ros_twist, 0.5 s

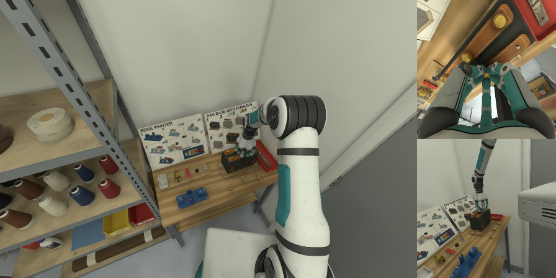R 630 60 168, 0 0 -100, -94 -34 0, 13, tips 0 -14 146, 14 -4 146, 9 11 145, -8 11 146, -13 -5 145. Base. Camera 21 197 953, 66 8 -75, 12 -99 0

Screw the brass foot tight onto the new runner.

twist: {linear: {x: 0.000, y: 0.000, z: 0.001}, angular: {x: 0.00, y: 0.00, z: 0.22}}
gripper: {position: 0.015}
thumb: {thumb_x: 0.000, thumb_y: -0.009, thumb_z: 0.004}
index: {index_x: 0.012, index_y: -0.006, index_z: 0.006}
middle: {middle_x: 0.009, middle_y: 0.010, middle_z: 0.005}
ring: {ring_x: -0.008, ring_y: 0.011, ring_z: 0.006}
little: {little_x: -0.011, little_y: -0.003, little_z: 0.005}
cmd_vel: {linear: {x: 0.000, y: 0.000}, angular: {z: 0.000}}
